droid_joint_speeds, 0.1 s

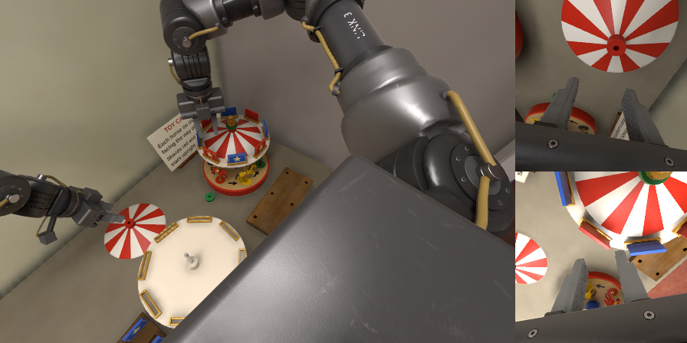R joints 110 35 -120 96 -70 14 -1, 551 -299 302, 0 0 -100, -48 -88 0, 32. L joints 87 8 -116 68 -43 15 -108, 612 25 160, 3 -38 -93, 99 11 -1, 50. Torso joints 873. Base. Camera 103 -53 760, 43 -43 -80, -71 -71 0

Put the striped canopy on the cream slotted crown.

[0.00, 0.01, 0.00, 0.01, 0.00, -0.01, 0.00, 0.71, -0.37, -0.22, -0.12, -0.65, 0.23, 0.13, -0.19, 0.55, 0.001, 0.000, 0.000, 0.00]
